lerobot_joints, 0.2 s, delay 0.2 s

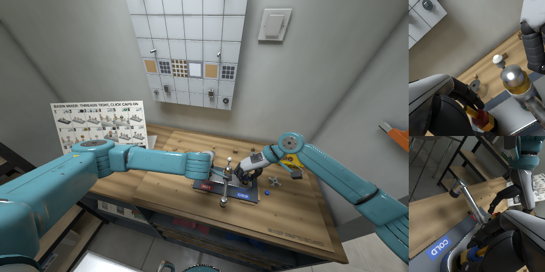R joints 61 28 -61 85 88 -74 -55, 468 -72 83, 0 0 -100, -18 98 0, 17, tips 16 29 124, 24 61 125, 7 62 125. L joints 67 30 -86 116 23 -91 94, 468 83 82, 5 -4 -100, -99 -15 -4, 37, tips 15 -21 124, 24 -73 126, 7 -73 125. Torso joints 316. Base. Camera 146 20 578, 72 18 -67, 24 -97 0
{"right_j1.pos": 61.1, "right_j2.pos": 28.2, "right_j3.pos": -61.5, "right_j4.pos": 85.4, "right_j5.pos": 88.1, "right_j6.pos": -73.8, "right_j7.pos": -55.3, "right_grip.pos": 18, "right_thumb_x.pos": 15.6, "right_thumb_y.pos": 29.4, "right_thumb_z.pos": 124.2, "right_index_x.pos": 23.6, "right_index_y.pos": 61.0, "right_index_z.pos": 125.3, "right_middle_x.pos": 6.7, "right_middle_y.pos": 61.7, "right_middle_z.pos": 124.8, "left_j1.pos": 67.2, "left_j2.pos": 29.8, "left_j3.pos": -86.2, "left_j4.pos": 115.8, "left_j5.pos": 22.9, "left_j6.pos": -90.7, "left_j7.pos": 93.7, "left_grip.pos": 39, "left_thumb_x.pos": 14.7, "left_thumb_y.pos": -20.8, "left_thumb_z.pos": 123.9, "left_index_x.pos": 23.9, "left_index_y.pos": -73.1, "left_index_z.pos": 125.7, "left_middle_x.pos": 6.6, "left_middle_y.pos": -73.3, "left_middle_z.pos": 125.4, "t1.pos": 315.8, "forward.pos": 0.0, "left.pos": 0.0, "turn_left.pos": 0.0}

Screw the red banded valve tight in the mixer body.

{"right_j1.pos": 61.0, "right_j2.pos": 28.1, "right_j3.pos": -61.5, "right_j4.pos": 85.2, "right_j5.pos": 88.0, "right_j6.pos": -73.7, "right_j7.pos": -55.6, "right_grip.pos": 2, "right_thumb_x.pos": 14.7, "right_thumb_y.pos": 48.5, "right_thumb_z.pos": 118.2, "right_index_x.pos": 22.7, "right_index_y.pos": 54.8, "right_index_z.pos": 122.6, "right_middle_x.pos": 5.5, "right_middle_y.pos": 50.6, "right_middle_z.pos": 120.1, "left_j1.pos": 68.6, "left_j2.pos": 26.2, "left_j3.pos": -86.1, "left_j4.pos": 112.2, "left_j5.pos": 26.5, "left_j6.pos": -94.9, "left_j7.pos": 94.3, "left_grip.pos": 38, "left_thumb_x.pos": 14.8, "left_thumb_y.pos": -21.1, "left_thumb_z.pos": 124.8, "left_index_x.pos": 23.9, "left_index_y.pos": -72.7, "left_index_z.pos": 125.6, "left_middle_x.pos": 6.6, "left_middle_y.pos": -73.2, "left_middle_z.pos": 125.4, "t1.pos": 316.8, "forward.pos": 0.0, "left.pos": 0.0, "turn_left.pos": 0.0}
